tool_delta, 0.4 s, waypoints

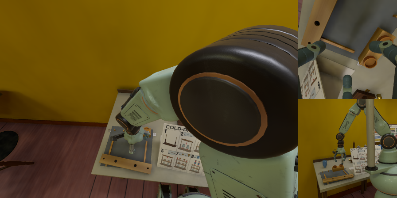R -66 627 215, 0 100 1, 19 -1 98, 81, tips 0 -48 146, 42 24 146, -42 24 146. Base. Head 6 52. Camera 1516, 0 79 61, 100 0 0

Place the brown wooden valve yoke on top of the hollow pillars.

R547418589500501500501t500499500i500500500m500500500 B500500500
